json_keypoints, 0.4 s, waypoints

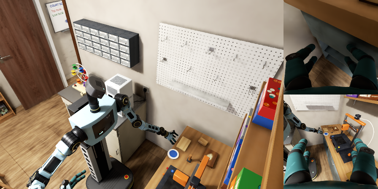R 362 -352 654, 32 88 -35, 95 -31 8, 112, tips 19 -66 131, 19 66 131, -19 66 131, -19 -66 131. L 462 571 63, 65 45 -62, 57 -82 0, 77, tips 19 46 131, 19 -46 131, -19 -46 131, -19 46 131. Camera 810 -499 1567, -45 62 -64, 81 59 0
{"right": {"points": [323.3, -457.3, 696.1, 299.5, -330.9, 649.1, 424.1, -372.4, 659.2], "thumb": [18.6, -65.8, 131.2], "index": [18.6, 65.7, 131.2], "middle": [-18.6, 65.7, 131.2], "ring": [-18.6, -65.7, 131.2]}, "left": {"points": [384.3, 517.2, 136.7, 489.4, 531.3, 62.7, 434.4, 610.6, 62.6], "thumb": [19.0, 46.5, 131.2], "index": [18.6, -46.2, 131.1], "middle": [-18.6, -45.8, 131.4], "ring": [-18.6, 46.3, 131.3]}}

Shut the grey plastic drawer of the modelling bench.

{"right": {"points": [323.2, -457.8, 696.0, 299.5, -331.4, 648.9, 424.1, -372.9, 659.1]}, "left": {"points": [390.4, 517.6, 137.1, 495.9, 531.1, 63.1, 440.0, 611.5, 62.9], "thumb": [19.2, 48.7, 131.1], "index": [18.6, -45.9, 131.1], "middle": [-18.6, -46.1, 131.3], "ring": [-18.6, 46.5, 131.3]}}
